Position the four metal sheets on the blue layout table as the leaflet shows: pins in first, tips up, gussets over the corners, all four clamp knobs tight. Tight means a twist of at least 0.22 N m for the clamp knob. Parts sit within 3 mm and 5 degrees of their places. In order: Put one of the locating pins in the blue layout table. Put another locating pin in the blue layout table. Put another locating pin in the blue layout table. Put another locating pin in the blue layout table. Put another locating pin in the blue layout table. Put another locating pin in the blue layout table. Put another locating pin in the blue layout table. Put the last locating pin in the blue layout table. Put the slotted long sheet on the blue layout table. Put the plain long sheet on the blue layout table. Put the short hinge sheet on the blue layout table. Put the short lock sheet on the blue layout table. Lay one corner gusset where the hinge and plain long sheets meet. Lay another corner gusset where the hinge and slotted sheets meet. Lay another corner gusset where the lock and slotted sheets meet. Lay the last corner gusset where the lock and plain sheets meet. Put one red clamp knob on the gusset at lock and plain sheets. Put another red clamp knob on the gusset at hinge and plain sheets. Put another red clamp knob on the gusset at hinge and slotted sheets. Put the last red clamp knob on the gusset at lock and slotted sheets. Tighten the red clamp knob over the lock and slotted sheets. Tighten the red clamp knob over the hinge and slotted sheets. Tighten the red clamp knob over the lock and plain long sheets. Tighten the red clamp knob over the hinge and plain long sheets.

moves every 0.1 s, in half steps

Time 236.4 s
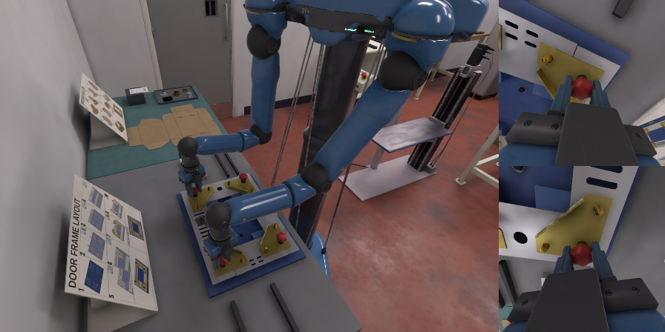C540 R449704443500600499422499438033e516655485 L483704365500600501415501447033e555639399

R500500500501616498500 L500498497499616502500
R500500500501616498500 L500498497499616502500
R502500501501614498500 L500498497499616502500
R502500501501614498500 L500498497499616502500
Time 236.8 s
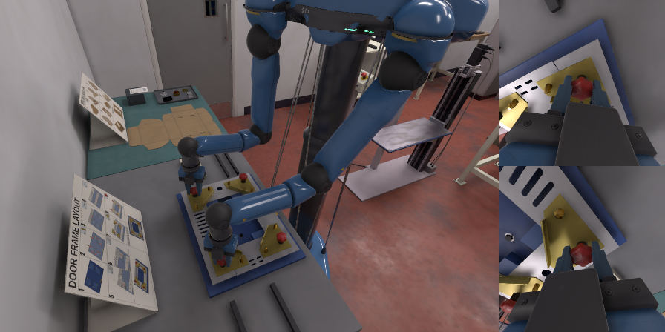C540 R449704443500600500402500521033e516655485 L484704365501600500405500532033e555640400

R502500501501616498500 L500498497499616502500
R502500501500616497500 L498498496499616502500
R500500500498614499500 L498498496502616501500
R500500500498614499500 L498498496502616501500
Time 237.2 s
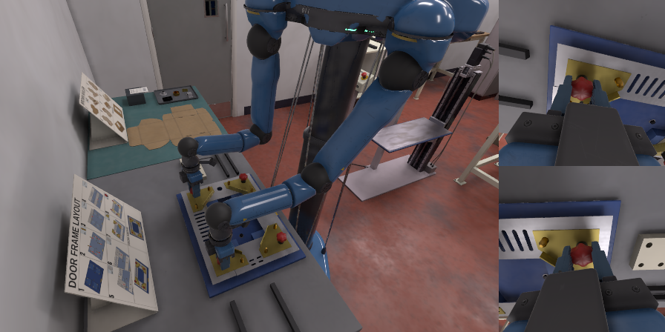C540 R449704443500600500454500589033e516655485 L484704365501600500465500594033e555639399

R500500500498614499500 L497498497500616503500
R500500500498616499500 L497498497500616503500
R501500498498616499500 L498498499502616501500
R501500498498614499500 L498498499500616500500
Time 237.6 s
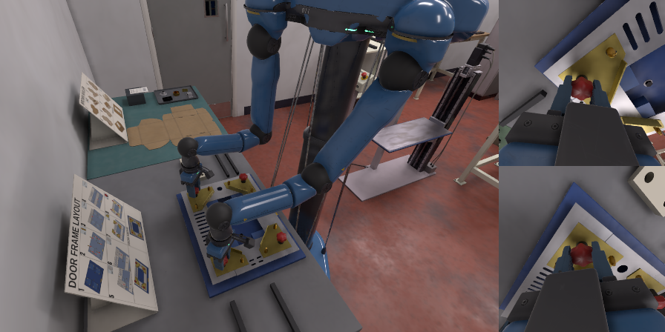C540 R449704443500600500540500592033e516655485 L484704365500600500550500586033e556640400

R500500500498614499500 L498498499500616500500
R500500500498616499500 L498498499500616500500
R500500500500616500500 L498498499500614500500
R500500500500614500500 L498498499500614500500
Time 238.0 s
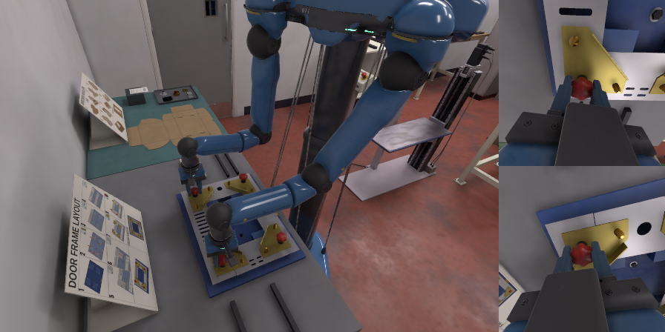C540 R449704443500600500596500527033e515655485 L484704365500600500599500515033e556640400

R500500500500614500500 L500498500500616500500
R500500500500614500500 L500498500500616500500
R500500500500612500514 L500498500500610500515
R500500500500592500513 L500498500500590500513
